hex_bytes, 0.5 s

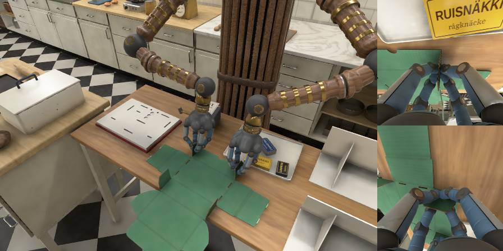R 7 821 816, -15 95 -27, 97 19 12, 3, tips 0 -11 178, 11 -1 176, -1 11 178, -11 1 178. L 181 821 686, -19 95 -24, 97 22 12, 3, tips 0 11 178, 11 -1 178, 1 -12 178, -10 0 179. Base. Camera 863, -2 65 76, 100 3 0

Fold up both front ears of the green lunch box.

7CA68B85677579761DFFF80080080080080080080080080080080080090979C7E3787788623FFF800800800800800800800800800800800800800800800
